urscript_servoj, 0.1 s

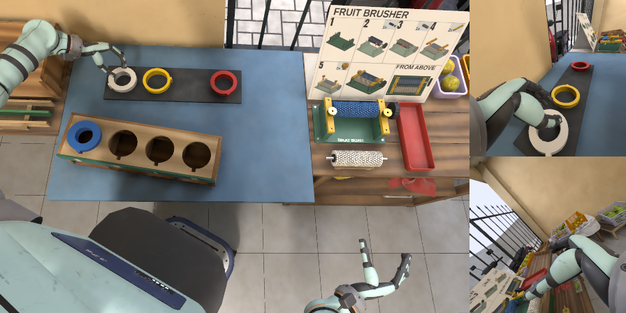R joints -35 34 2 133 118 45 -19, 337 -415 253, 98 19 -6, 19 -98 -5, 81, tips 13 -10 103, 18 89 104, 3 89 105. L joints 25 55 -22 52 135 -69 -16, 485 432 98, -11 -58 -81, -98 19 0, 29, tips 13 -19 105, 18 -60 105, 4 -60 106. Torso joints 320. Base. Camera 162 -100 896, 30 10 -95, 48 -88 6
servoj([-0.6093, 0.5978, 0.0297, 2.3300, 2.0568, 0.7857, -0.3249]) # right
rq_move(0) # right
set_thumb([0.013, -0.010, 0.103]) # right
set_index([0.018, 0.089, 0.104]) # right
set_middle([0.003, 0.089, 0.105]) # right
servoj([0.4428, 0.9673, -0.3846, 0.9017, 2.3641, -1.2092, -0.2862]) # left
rq_move(164) # left
set_thumb([0.013, -0.019, 0.105]) # left
set_index([0.018, -0.060, 0.105]) # left
set_middle([0.004, -0.060, 0.106]) # left
set_torso([0.320])
set_base([0.000, 0.000, 0.0000])

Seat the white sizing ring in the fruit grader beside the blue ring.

servoj([0.4817, 0.9116, -0.3925, 0.8062, 2.2810, -1.0555, -0.2669]) # left
set_base([0.000, 0.000, -0.0001])
